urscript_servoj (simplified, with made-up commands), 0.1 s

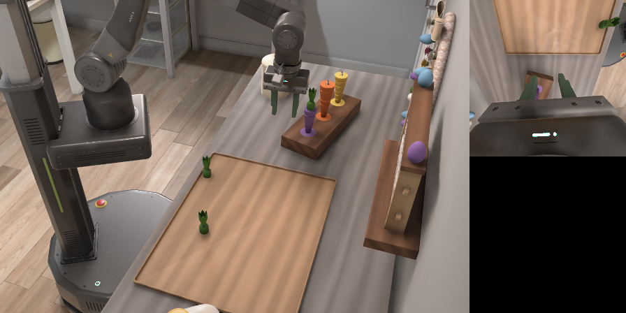R joints 22 39 74 0 67 -87, 541 -265 196, 0 0 -100, -91 42 0, 42. Torso joints 412. Base. Camera 229 -1293 934, 13 76 -64, 98 -18 -1
servoj([0.3854, 0.6767, 1.2916, 0.0014, 1.1695, -1.5180])
rq_move(157)
set_torso([0.412])
set_base([0.000, 0.000, 0.0000])

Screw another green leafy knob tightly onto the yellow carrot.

servoj([0.4679, 0.6616, 1.3599, 0.0020, 1.1179, -1.6794])
set_base([0.000, 0.000, -0.0001])
